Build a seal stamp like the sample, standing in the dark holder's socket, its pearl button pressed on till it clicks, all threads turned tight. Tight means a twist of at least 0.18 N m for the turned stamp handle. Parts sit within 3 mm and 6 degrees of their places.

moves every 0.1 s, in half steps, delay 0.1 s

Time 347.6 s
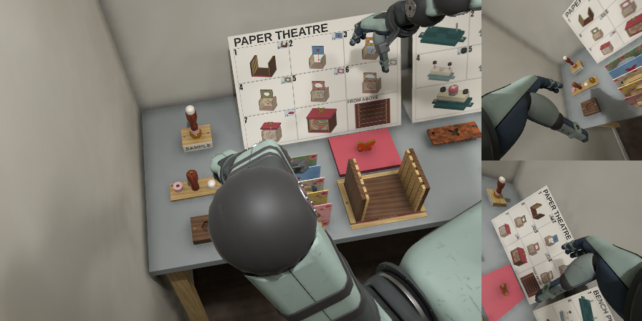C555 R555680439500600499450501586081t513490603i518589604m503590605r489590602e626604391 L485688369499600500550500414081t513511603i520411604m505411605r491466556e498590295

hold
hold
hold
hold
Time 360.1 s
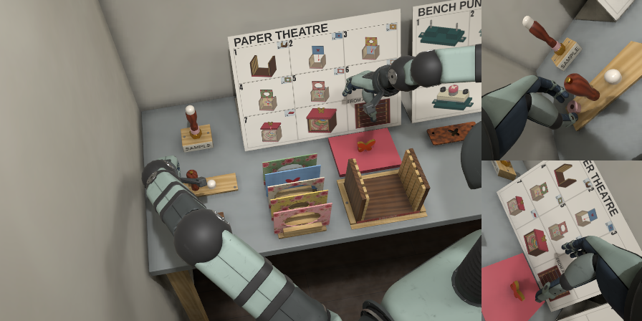C555 R555723440500600499449501586081t513490603i518589604m503590605r489590602e627646395 L441752412500600500517500402029t512482604i520441606m506441606r491466555e474670332

L501510498t500496500i500506500m500506500
Lt500496500i500506500m500506500
L502500497t500501500i500503500m500506500
Lt500497499i500503499m499502499
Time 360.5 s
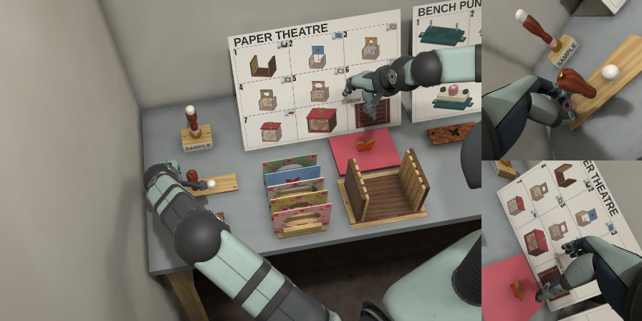C555 R555723440500600499449501586081t513490603i518589604m503590605r489590602e627646395 L441755412500600500517500402019t512479605i520447606m506448606r491466555e474672333

Lt501490498i499504498m499503498r500500499
Lt502484496i499506498m499504497r500500497
Lt502483496i499507498m500505497
Lt501484496i499508498m500507498
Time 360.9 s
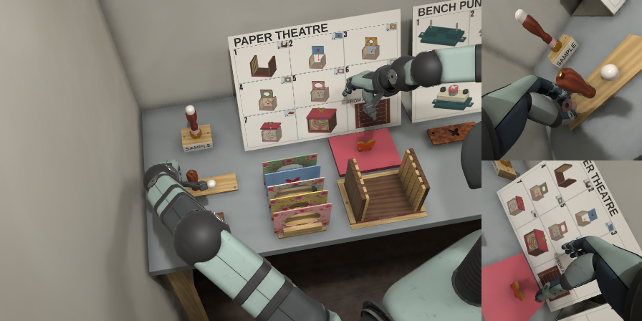C555 R555723440500600499449501586081t513490603i518589604m503590605r489590602e627646395 L441755412500600500517500402017t513478604i520448605m505449605r491466553e474672332

Lt501485496m500507497r500500498
L502498497t501486496r500500498
L503492495i498508497r500500498
L507484483
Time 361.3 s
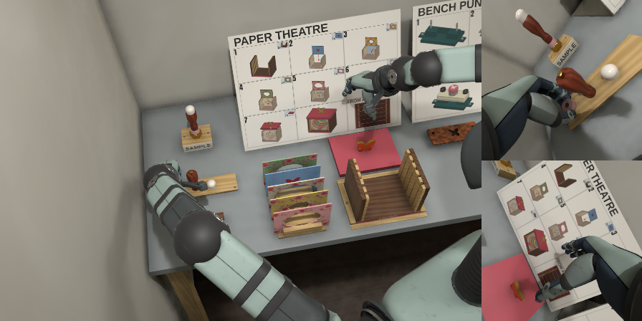C555 R555723440500600499449501586081t513490603i518589604m503590605r489590602e627646395 L441755411500600500517500402016t512478604i521449606m505449605r491466551e474671332

L514472460r500499498
L520466438
L528466424
L537468420r500499498
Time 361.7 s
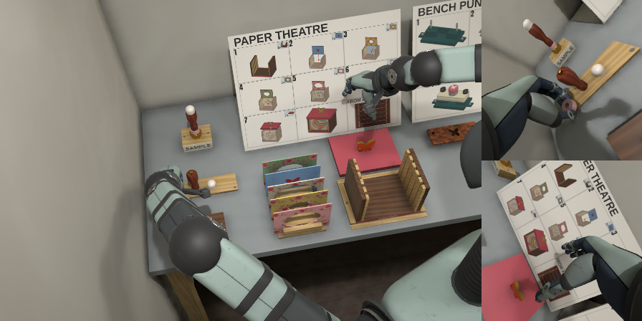C555 R555723440500600499449501586081t513490603i518589604m503590605r489590602e627646395 L444749402500600500517500402016t512478604i520449605m505449605r491465549e474664326

L551468428
L559470437
L561474445
L553482457
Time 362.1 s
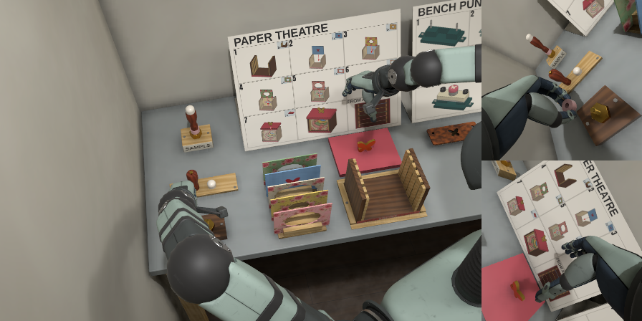C555 R555723440500600499449501586081t513490603i518589604m503590605r489590602e627646395 L455743387500600501517501401016t512478604i520449605m505449605r491464547e477652312

L534494473e507488481
L516502488e499500495
L505502496e499502502
Le500502504
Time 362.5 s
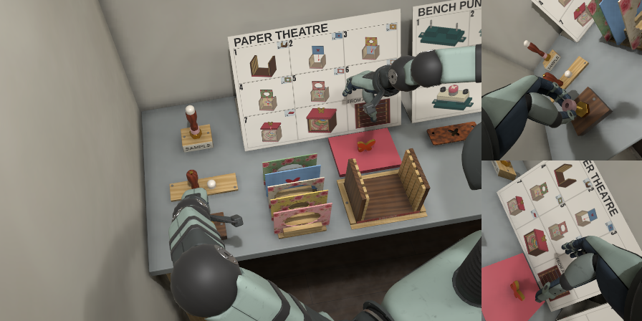C555 R555723440500600499449501586081t513490603i518589604m503590605r489590602e627646395 L461743383500600500517500401016t512478604i520449605m505449605r491464547e479648307

hold
hold
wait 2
L503504499
L503508499
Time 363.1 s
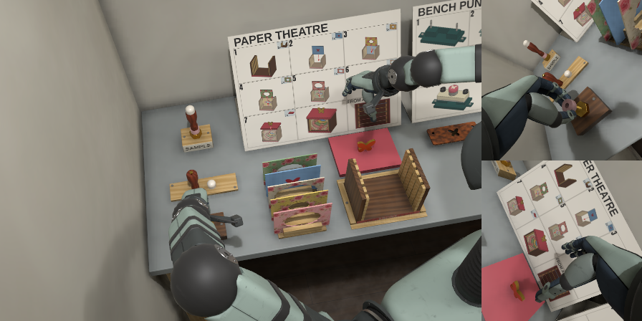C555 R555723440500600499449501586081t513490603i518589604m503590605r489590602e627646395 L461743383500600500517500401016t512478604i520449605m505449605r491464547e479648307

L503508499
L503508499
L501508498
L501508498
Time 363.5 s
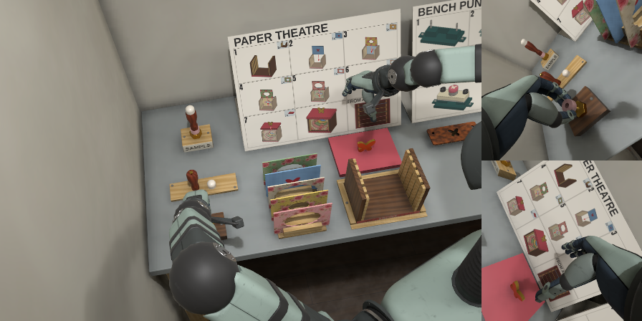C555 R555723440500600499449501586081t513490603i518589604m503590605r489590602e627646395 L462745383500600500517500401016t512478604i520449605m505449605r491464547e478649308

L501508498
L501508498
L501508498t502485496m500506498r500499500
L501508498
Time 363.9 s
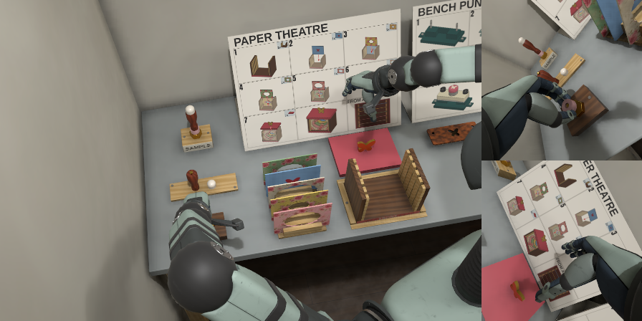C555 R555723440500600499449501586081t513490603i518589604m503590605r489590602e627646395 L461747383500600500517500401016t512478604i520449605m505449605r491464547e478650308

L503508499
L503508499
L501508498
L501506498
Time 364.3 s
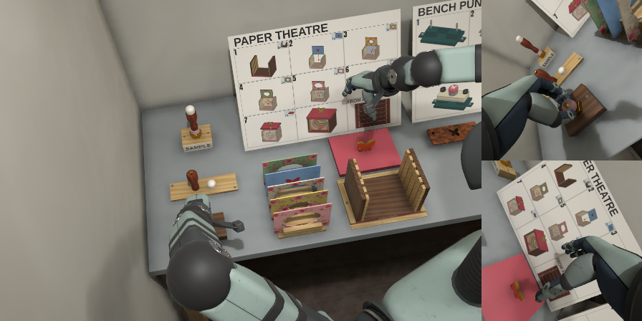C555 R555723440500600499449501586081t513490603i518589604m503590605r489590602e627646395 L462749383500600500517500401016t512478604i520449605m505449605r491463547e477651309

L501504498
hold
hold
hold
L501496498t501492498i499505499m500504499
